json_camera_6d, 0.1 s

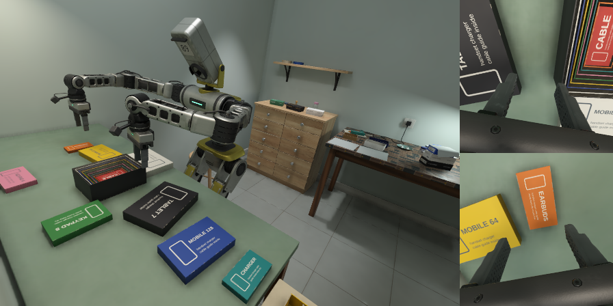R -721 -132 1075, -11 90 41, -79 -33 52, 75. L -320 29 793, -12 91 41, -67 -38 64, 52. Base. Camera 526, 11 -90 -41
{"right": {"position": [-0.721, -0.132, 1.075], "rotation": [-0.603, 0.272, -0.750, -0.791, -0.329, 0.516], "gripper": 0.075}, "left": {"position": [-0.320, 0.029, 0.793], "rotation": [-0.736, 0.193, -0.648, -0.666, -0.379, 0.643], "gripper": 0.052}, "base": [0.000, 0.000, 0.000]}

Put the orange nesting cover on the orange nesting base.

{"right": {"position": [-0.736, -0.129, 1.072], "rotation": [-0.622, 0.255, -0.741, -0.775, -0.340, 0.533], "gripper": 0.075}, "left": {"position": [-0.266, 0.033, 0.783], "rotation": [-0.782, 0.178, -0.597, -0.613, -0.392, 0.687], "gripper": 0.052}, "base": [0.000, 0.000, 0.000]}
